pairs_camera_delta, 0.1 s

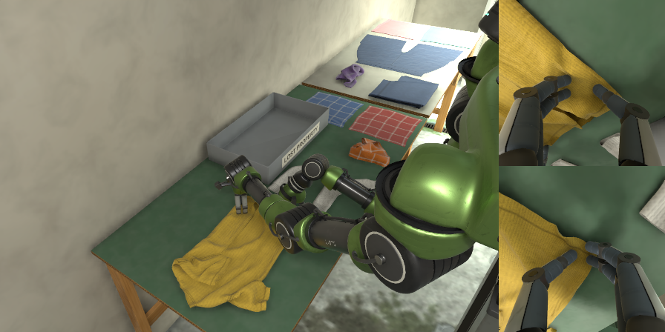R 144 182 1345, 3 78 63, 100 -7 4, 12, tips 0 -16 145, 12 13 146, -12 13 146. L -30 145 1402, 4 78 62, -10 -61 78, 32, tips 0 25 145, 12 -24 146, -12 -24 146. Base. Camera 1004, -4 -78 -62

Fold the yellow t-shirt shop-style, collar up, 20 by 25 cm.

R: position x=+11 y=+7 z=-4 rotation rx=-0.2 ry=+0.3 rz=-0.4 grip=+3 thumb thumb_x=+0 thumb_y=+0 thumb_z=+0 index index_x=+0 index_y=+2 index_z=+1 middle middle_x=+0 middle_y=+2 middle_z=+1 | L: position x=+0 y=+3 z=+2 rotation rx=+0.1 ry=+0.0 rz=-0.1 grip=+1 index index_x=+0 index_y=+0 index_z=+0 middle middle_x=+0 middle_y=+0 middle_z=+0
